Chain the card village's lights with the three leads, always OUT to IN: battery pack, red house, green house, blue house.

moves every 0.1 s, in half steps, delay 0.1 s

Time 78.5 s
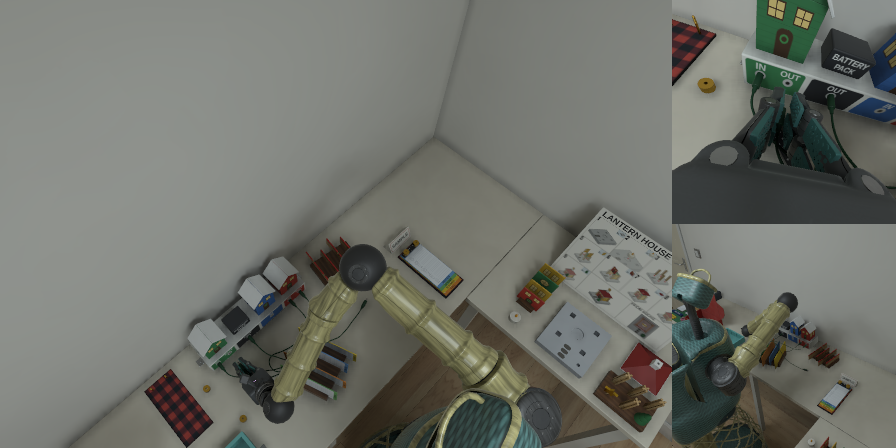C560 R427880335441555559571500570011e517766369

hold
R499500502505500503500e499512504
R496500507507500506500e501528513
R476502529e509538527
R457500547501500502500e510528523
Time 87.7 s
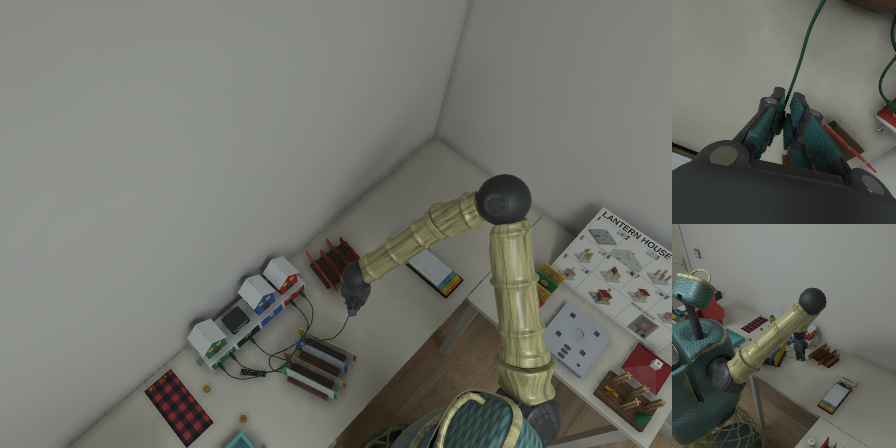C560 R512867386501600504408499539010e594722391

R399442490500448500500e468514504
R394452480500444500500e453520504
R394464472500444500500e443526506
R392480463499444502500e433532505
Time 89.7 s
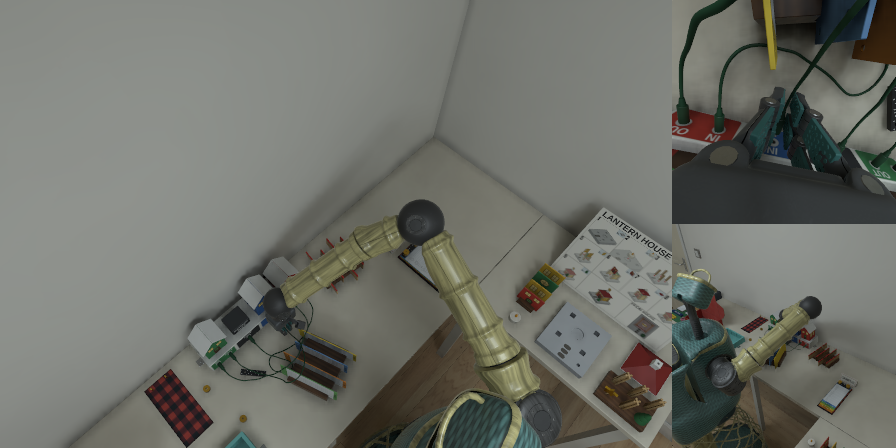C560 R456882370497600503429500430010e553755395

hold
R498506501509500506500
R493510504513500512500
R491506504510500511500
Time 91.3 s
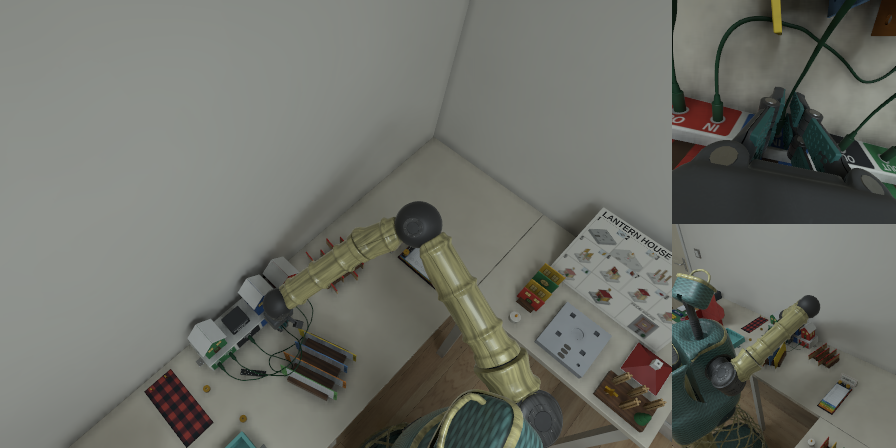C560 R452883374492599509429500430011e551755393

hold
R491502510
R494502507
R497502503
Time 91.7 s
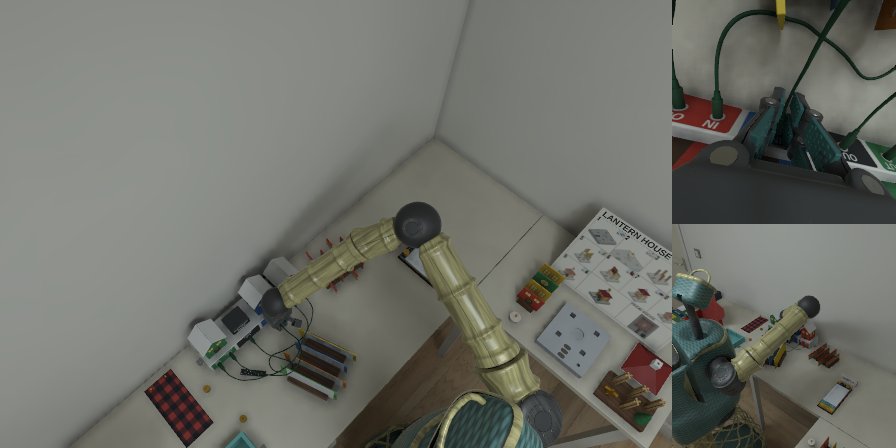C560 R452883374492599509429500430010e551754393

hold
R498500501
hold
hold
R499500502500500500515
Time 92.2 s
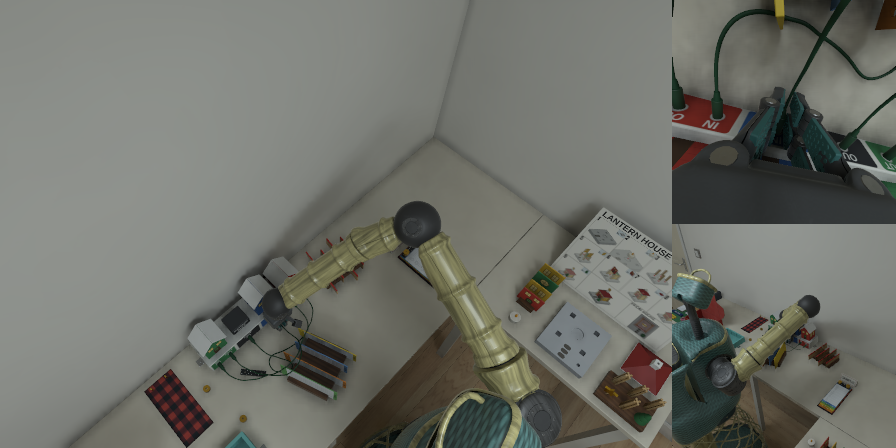C560 R452883374491599509429500430010e551754393

hold
R500500500
R501496498
R502478499
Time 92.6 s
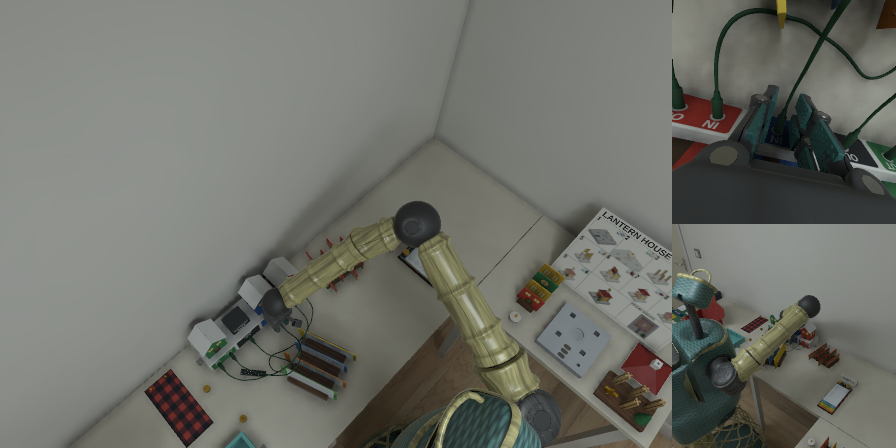C560 R452883374491599509429500430026e551754393

R503454497501500502540e515464491
R505428495508500508540
R506408491514500516540
R512396487522500526540
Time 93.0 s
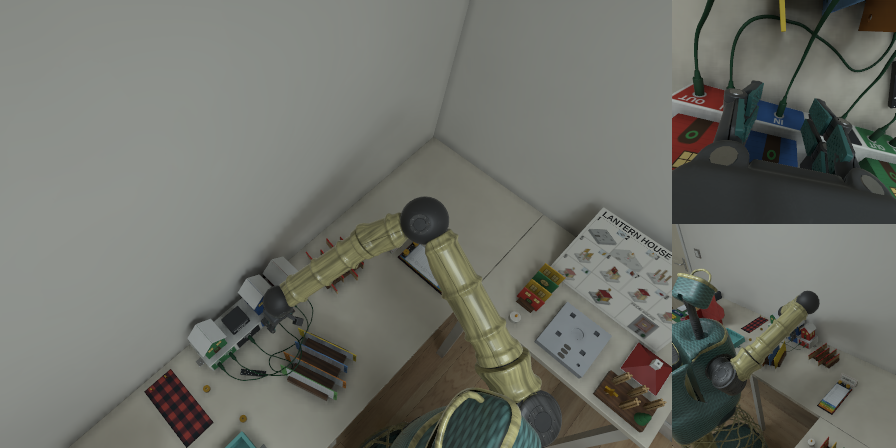C560 R453869373485598515429500430078e556741390

R518392480526498534530
R529396468524500525500
R535400462521502514500e538398427
R534410464518502511500
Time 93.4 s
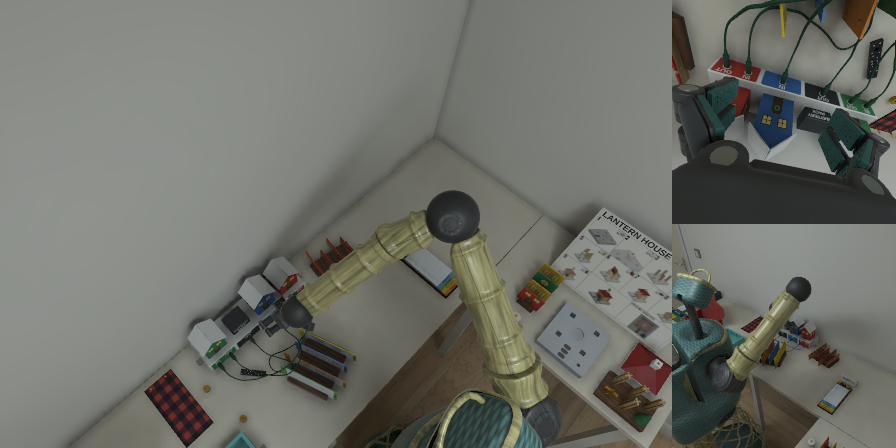C560 R459846367467589532429499430108e566717375

R531422467514500510500
R525444476
R514464485502500501500
R506482493
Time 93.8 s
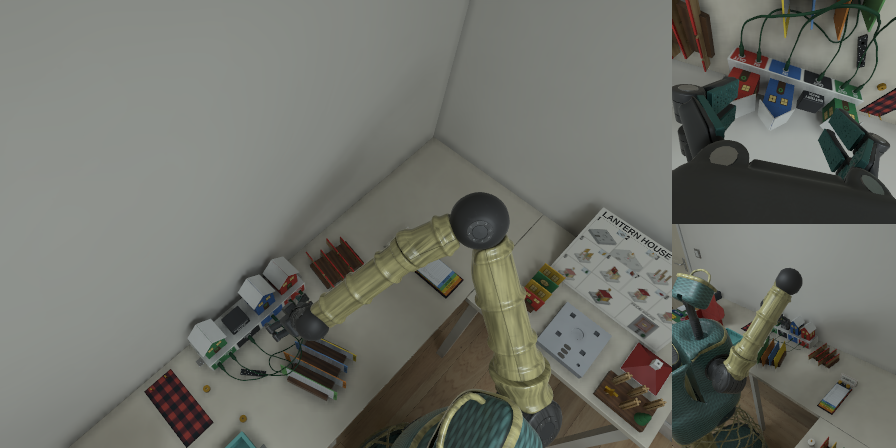C560 R464833362463585538429500430108e574706368

hold
R501498498
hold
hold
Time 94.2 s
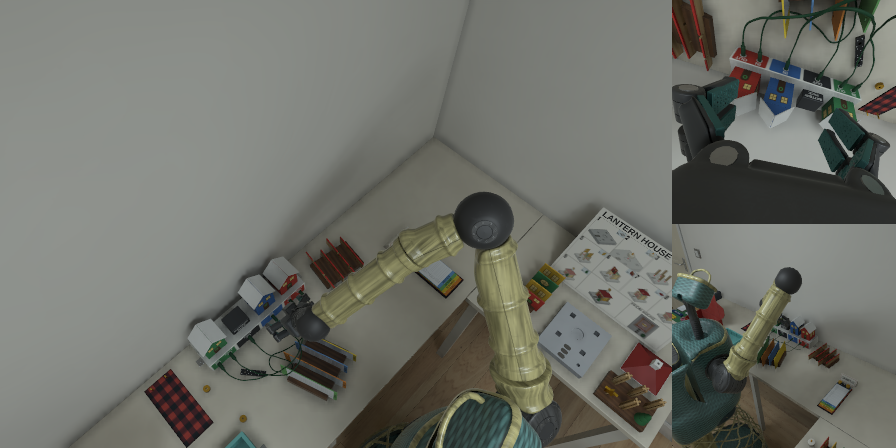C560 R465832361463585538429500430108e574705367

hold
hold
hold
hold
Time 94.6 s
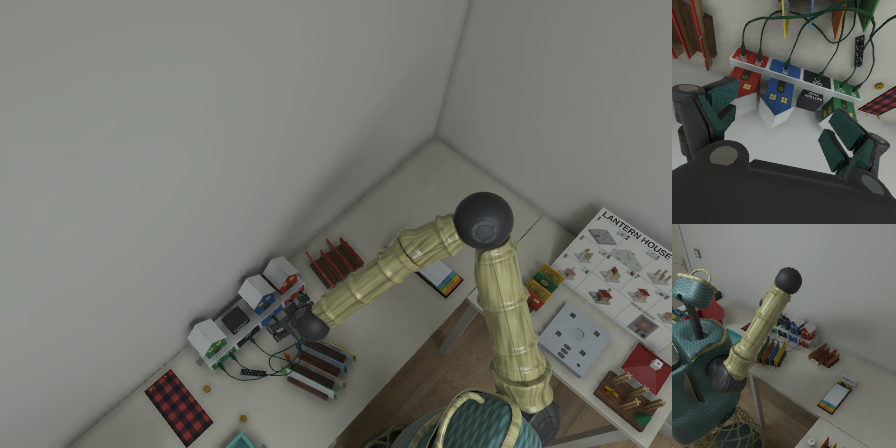C560 R465832361463585538429500430108e574706367

R500500500
hold
hold
hold
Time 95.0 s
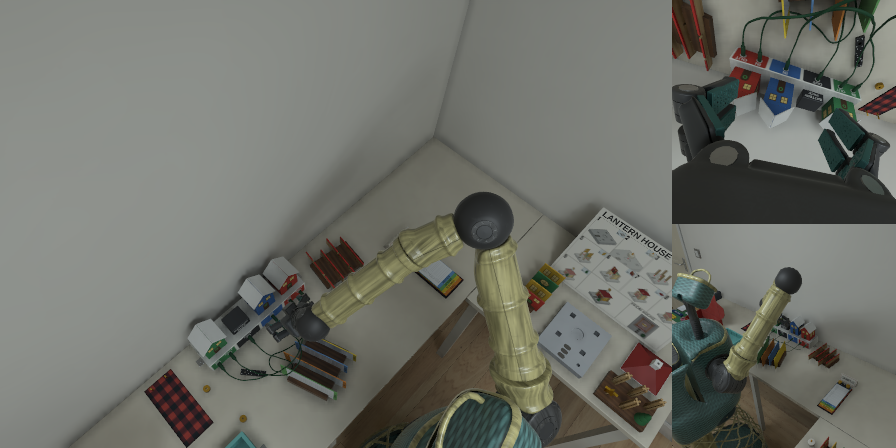C560 R465832361463585538429500430108e574706367

done
